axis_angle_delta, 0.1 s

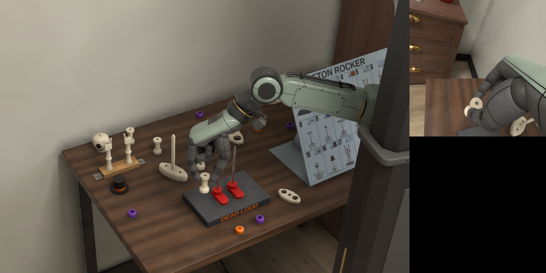R 133 387 180, -21 8 -97, 33 94 1, 6, tips 20 40 148, 21 77 149, 8 54 76, -14 51 67. Base. Camera -1049 776 1216, 76 -25 -60, -28 -96 3

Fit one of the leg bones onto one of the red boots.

position: 1.3 -0.6 2.1; rotation: 0.00 0.00 1.00 9.0; gripper: 0.0; thumb: 0.2 1.3 -0.4; index: 0.1 -1.4 -0.4; middle: 0.0 0.0 0.0; ring: 0.0 0.0 0.0
base: 0.0 0.0 0.0
